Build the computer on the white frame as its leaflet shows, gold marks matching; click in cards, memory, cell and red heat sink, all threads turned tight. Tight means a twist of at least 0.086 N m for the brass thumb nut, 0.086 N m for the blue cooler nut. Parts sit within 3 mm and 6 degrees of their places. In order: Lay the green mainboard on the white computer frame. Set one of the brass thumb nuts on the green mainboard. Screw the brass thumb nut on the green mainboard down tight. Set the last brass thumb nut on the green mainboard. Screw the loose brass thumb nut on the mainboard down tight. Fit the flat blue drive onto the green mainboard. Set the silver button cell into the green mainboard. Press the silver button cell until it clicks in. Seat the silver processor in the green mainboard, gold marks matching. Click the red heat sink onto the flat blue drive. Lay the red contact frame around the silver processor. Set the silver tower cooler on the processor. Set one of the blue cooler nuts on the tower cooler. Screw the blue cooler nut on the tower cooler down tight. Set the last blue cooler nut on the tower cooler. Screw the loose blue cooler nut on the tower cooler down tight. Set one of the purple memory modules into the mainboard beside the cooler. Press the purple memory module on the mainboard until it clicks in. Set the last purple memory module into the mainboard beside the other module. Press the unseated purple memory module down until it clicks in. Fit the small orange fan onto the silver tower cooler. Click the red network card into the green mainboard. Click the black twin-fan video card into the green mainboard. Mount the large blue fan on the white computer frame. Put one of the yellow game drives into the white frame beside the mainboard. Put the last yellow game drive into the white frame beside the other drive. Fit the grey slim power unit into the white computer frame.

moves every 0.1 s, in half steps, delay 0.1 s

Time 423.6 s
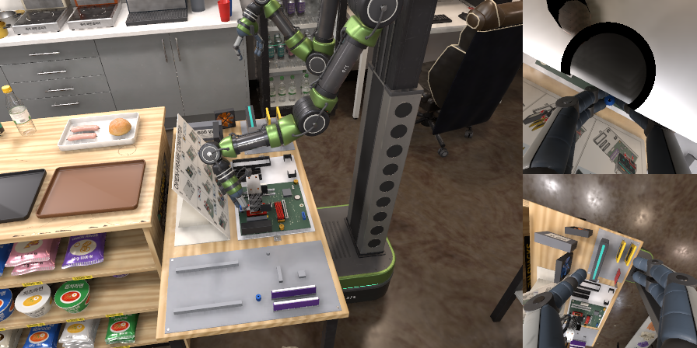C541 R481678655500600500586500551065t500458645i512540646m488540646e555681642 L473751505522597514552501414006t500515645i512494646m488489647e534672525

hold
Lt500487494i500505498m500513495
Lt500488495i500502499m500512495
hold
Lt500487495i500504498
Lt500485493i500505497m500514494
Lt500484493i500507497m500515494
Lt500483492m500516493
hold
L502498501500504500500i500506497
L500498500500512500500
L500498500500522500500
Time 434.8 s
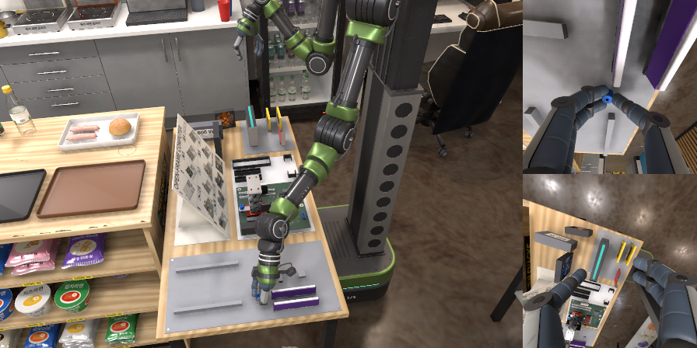C541 R481677655500600500586500551065t500458645i512540646m488540646e555681642 L488759417476597497512500401004t500510645i512489646m488489647e550673500

Lt500489495
hold
hold
L502482504
L504464505502498501500
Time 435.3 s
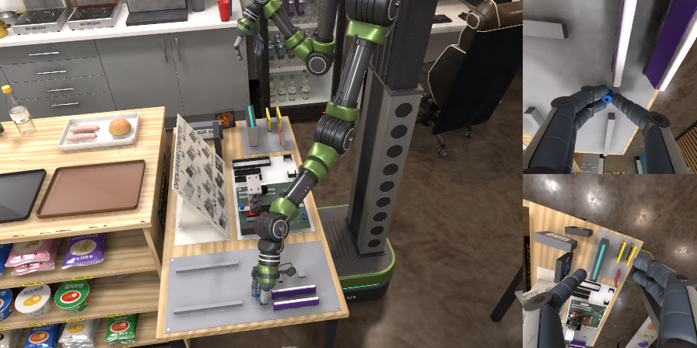C541 R481677655500600500586500551065t500458645i512540646m488540646e555681642 L488759417476597497512500401004t500510645i512489646m488489647e550673500

L509438512
L516420524500496500500
L530408547500496500500
L541408570500494500500
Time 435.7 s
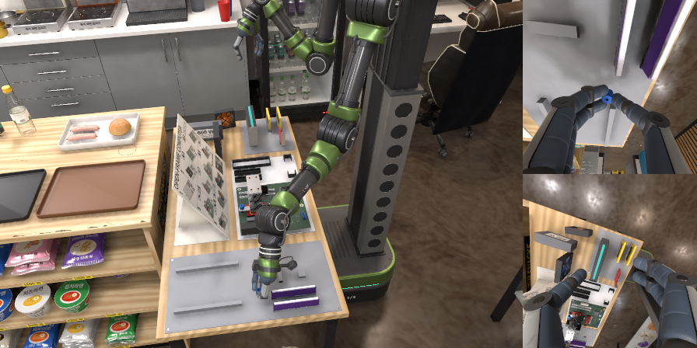C541 R481677655500600500586500551065t500458645i512540646m488540646e555681642 L489750419476597497513500401004t500510645i512489646m488489647e553675504

L551422593500494500500
L555438609500494500500
L553458620502494501500
L549472627502494501500
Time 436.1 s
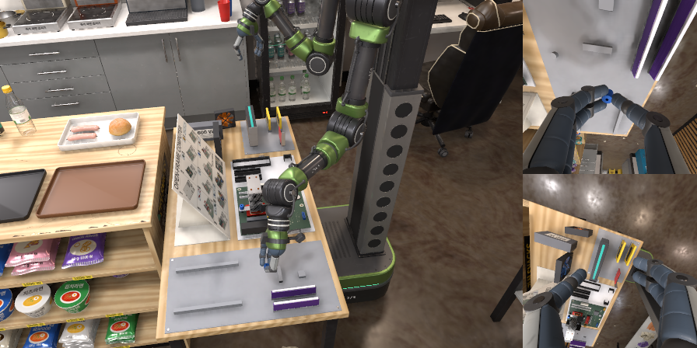C541 R481677655500600500586500551065t500458645i512540646m488540646e555681642 L496737432476597496516499401004t500510645i512489646m488489647e563680518

L543484632502494501500
L534492634500494500500
L526496636501494498500
L519498636501494498500
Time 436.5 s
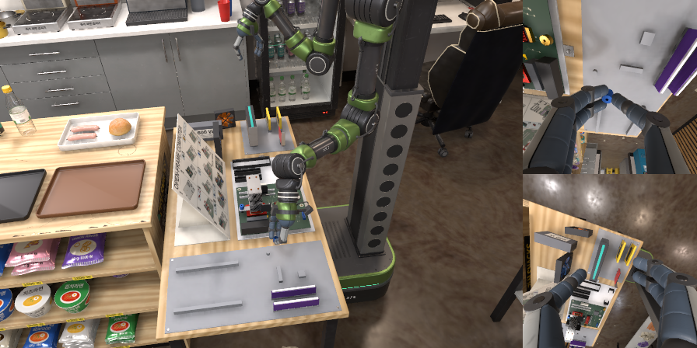C541 R481677655500600500586500551065t500458645i512540646m488540646e555681642 L503733454476597495520500402004t500510645i512489646m488489647e577681533

L509500637503494499500
L502500638502494501500
L493500637502494501500
L485500634502494501500
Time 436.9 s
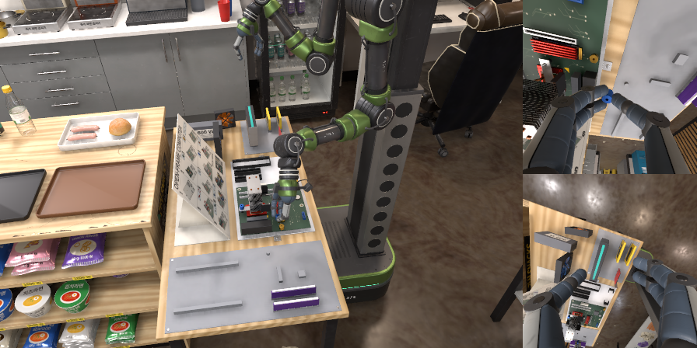C541 R481678655500600500586500551065t500458645i512540646m488540646e555681642 L505733477477597494523500403004t500510644i512489646m488489647e590679539

L476502633502494501500
L470508628502494501500
L476530600
L482552567503496499500t500490496i500510495m500511495
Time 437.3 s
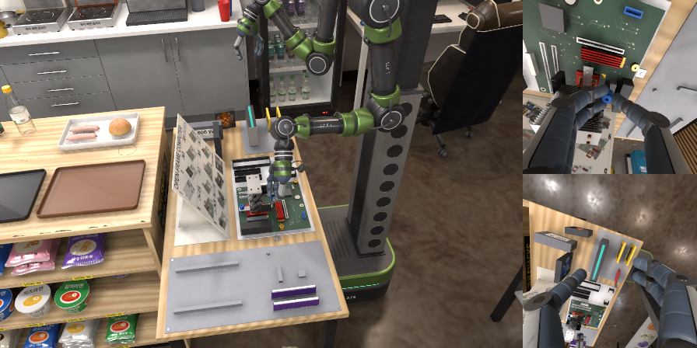C541 R481677655500600500586500551065t500458645i512540646m488540646e555681642 L501734499476597493527499404004t500510644i512489646m488489647e595679534

L491562534
L496556514
L500540504
L502526501
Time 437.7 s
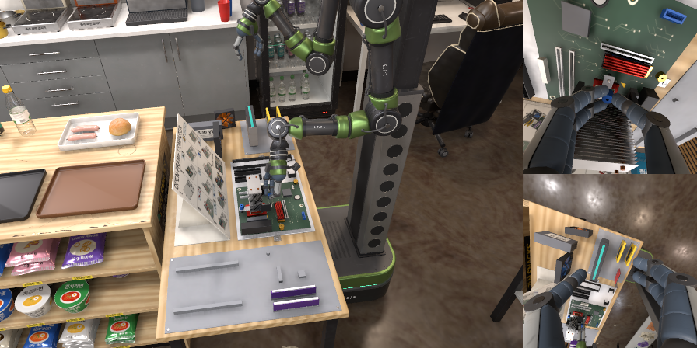C541 R481678655500600500586500551065t500458645i512540646m488540646e555681642 L499742508477597493529500404004t500510645i512490646m488489646e593679531

hold
hold
hold
hold
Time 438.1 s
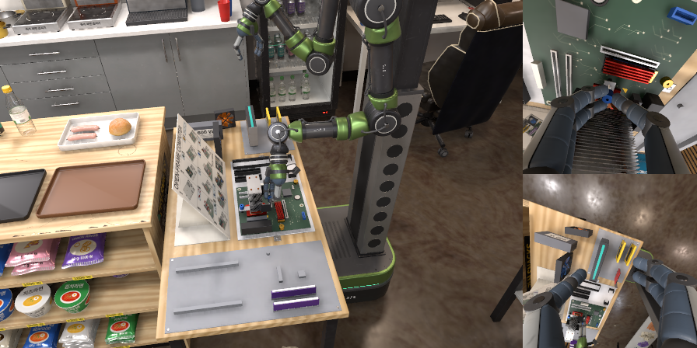C541 R481678655500600500586500551065t500458645i512540646m488540646e555681642 L499746508477597493529500404004t500510645i512490646m488489646e592679531

hold
hold
hold
L502500497
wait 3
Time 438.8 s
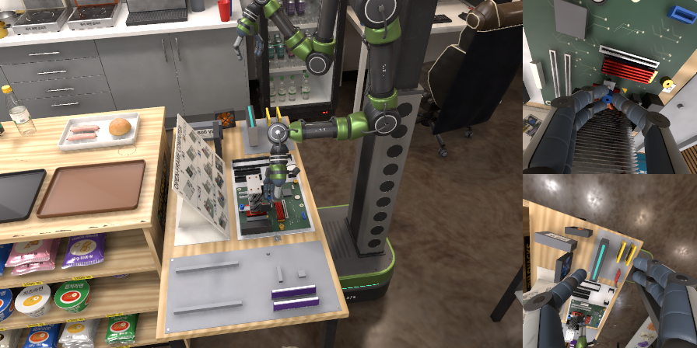C541 R481678655500600500586500551065t500458645i512540646m488540646e555681642 L499746508477597494529500404004t500510645i512490646m488489646e592679531

hold
L503500499
L501502498497500501500
L501506498
L500510500
L502512501
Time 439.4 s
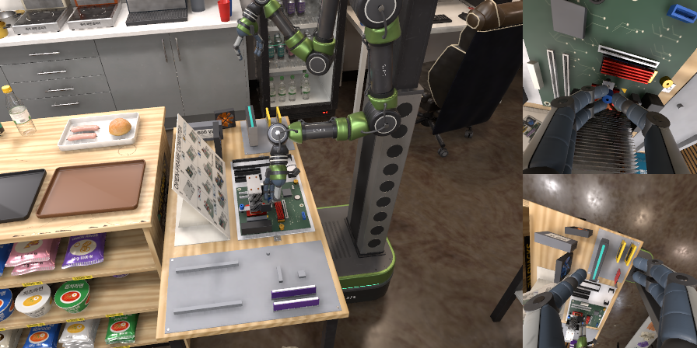C541 R481678655500600500586500551065t500458645i512540646m488540646e555681642 L499747507477597492529499404004t500510645i512490646m488489646e592679531

L502512501
L503512499
L503512499
L503510499
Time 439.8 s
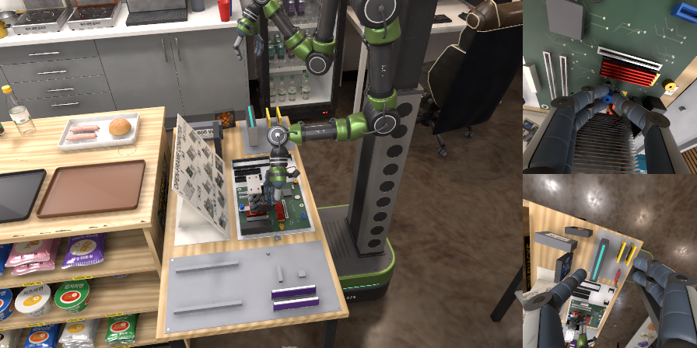C541 R481678655500600500586500551065t500458645i512540646m488540646e555681642 L499749508477597492529499404004t500510645i512490646m488490646e592679531

L503510499
L503498499
hold
hold
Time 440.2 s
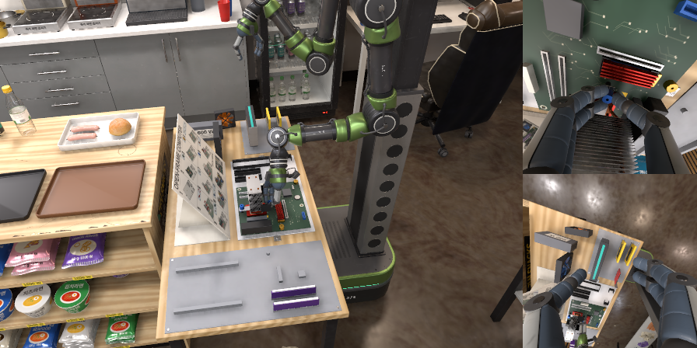C541 R481678655500600500586500551065t500458645i512540646m488540646e555681642 L498750507476597493529500404004t500510645i512490646m488490646e591679531

hold
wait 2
Lt500491496i500509497m500509497
Lt500496499i500504499m500504499
Lt500501500i500499500m500499500
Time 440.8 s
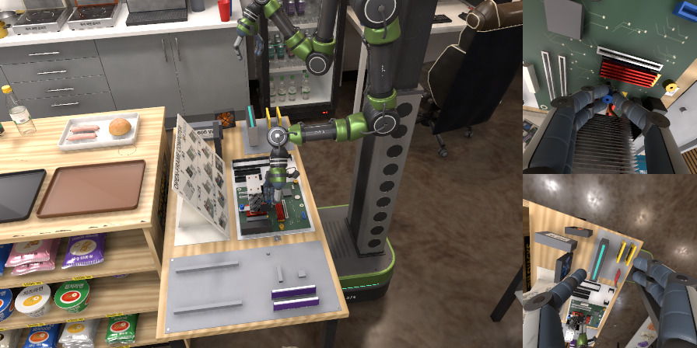C541 R481678655500600500586500551065t500458645i512540646m488540646e555681642 L499749507477597493529500404004t500510645i512490646m488490646e592679531

Lt500502500i500499500m500499500
Lt500503500i500497500m500497500
L502500501
hold
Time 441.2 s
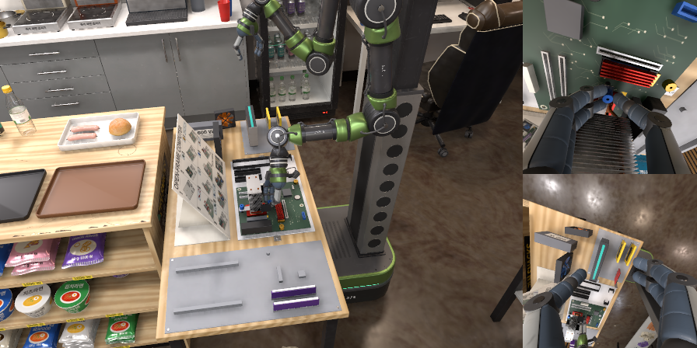C541 R481678655500600500586500551065t500458645i512540646m488540646e555681642 L499749507477597492529500404009t500513645i512487646m488488646e592679531

Li500499499m500497499
hold
L505492503500502500500m500497500
L508482503
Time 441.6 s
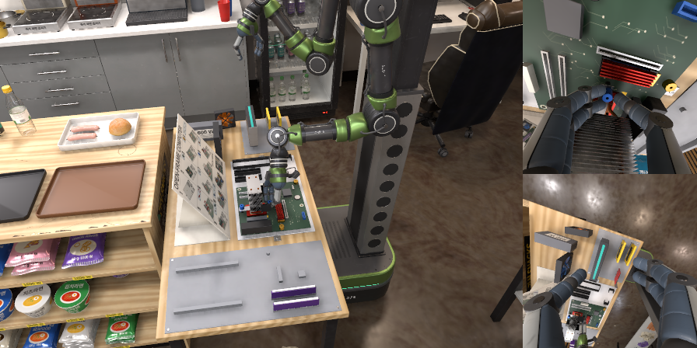C541 R481677655500600500586500551065t500458645i512540646m488540646e555681642 L499749507477597493529500404011t500514645i512486646m488487645e592679531

L514472504i500501501m500496501
L518468504
L527474505i500501500m500499500
L537486504t500501500i500500499m500501500
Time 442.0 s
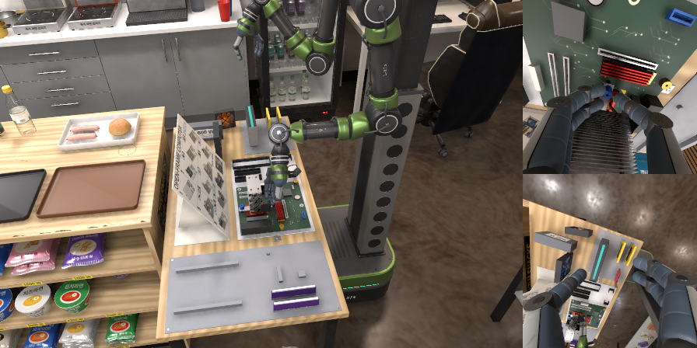C541 R481678655500600500586500551065t500458645i512540646m488540646e555681642 L500746508477597493528500404013t500514645i512486646m488484646e594679531

L540494504t500502500i500499500
L538498503
L529498502m500500501
hold
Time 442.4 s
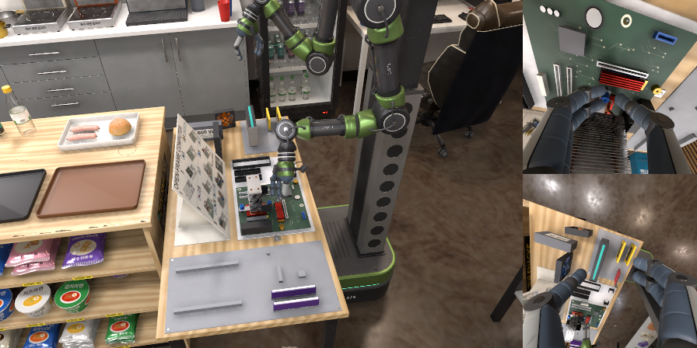C541 R481678655500600500586500551065t500458645i512540646m488540646e555681642 L506744509477597493528500404014t500516645i512486646m488485646e600677530

Li500499500
hold
hold
L497504512498492503500t500506500i500494500m500494499
L492510528497486508500t500514500i500486500m500486499
